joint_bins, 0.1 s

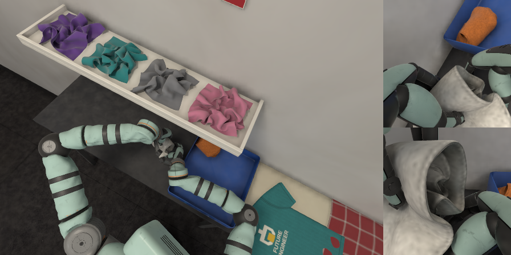R joints 105 24 -76 95 58 -78 158, 574 181 855, 13 69 -71, 97 -23 -5, 53, tips 13 7 105, 18 72 105, 3 72 105. L joints 120 82 -86 111 113 -78 63, 568 207 927, -13 4 -99, -94 30 14, 13, tips 13 -26 105, 18 -51 105, 4 -53 105. Torso joints 100. Base. Camera 267 23 1776, 45 11 -89, 46 -88 12

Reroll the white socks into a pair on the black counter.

130 126 128 122 135 131 117 168 128 128 128 128 128 128 128 128 128 128 128 128 128 128 128 128 0 128 128 128 128 128 128 128 128 128 128 128 128 128
